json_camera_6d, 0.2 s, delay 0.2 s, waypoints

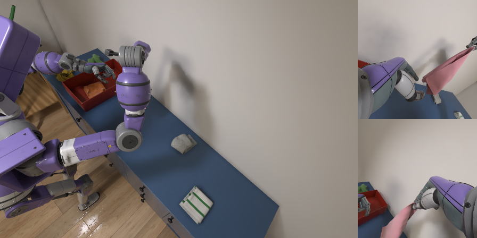R -180 -261 776, -24 20 95, 30 -92 27, 0, tips 14 41 126, 16 55 126, 7 45 63, -10 43 56. L -373 -216 951, 65 76 2, -65 58 -49, 20, tips 15 -23 124, 15 -71 125, 6 -44 74, -10 -40 66. Base. Camera 1000, 16 -53 -83
{"right": {"position": [-0.180, -0.261, 0.776], "rotation": [-0.923, -0.350, -0.158, 0.301, -0.916, 0.266], "gripper": 0.000, "thumb": [0.014, 0.041, 0.126], "index": [0.016, 0.055, 0.126], "middle": [0.007, 0.045, 0.063], "ring": [-0.010, 0.043, 0.056]}, "left": {"position": [-0.373, -0.216, 0.951], "rotation": [0.379, -0.308, -0.873, -0.654, 0.578, -0.488], "gripper": 0.020, "thumb": [0.015, -0.023, 0.124], "index": [0.015, -0.071, 0.125], "middle": [0.006, -0.044, 0.074], "ring": [-0.010, -0.040, 0.066]}, "base": [0.000, 0.000, 0.000]}

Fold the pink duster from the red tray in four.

{"right": {"position": [-0.182, -0.258, 0.773], "rotation": [-0.943, -0.214, -0.254, 0.145, -0.953, 0.267], "gripper": 0.000, "thumb": [0.018, 0.068, 0.115], "index": [0.021, 0.028, 0.114], "middle": [0.007, 0.045, 0.063], "ring": [-0.010, 0.042, 0.056]}, "left": {"position": [-0.364, -0.210, 0.952], "rotation": [0.379, -0.309, -0.872, -0.652, 0.579, -0.489], "gripper": 0.020, "thumb": [0.014, -0.022, 0.124], "index": [0.015, -0.071, 0.125], "middle": [0.006, -0.044, 0.074], "ring": [-0.010, -0.040, 0.066]}, "base": [0.000, 0.000, 0.000]}
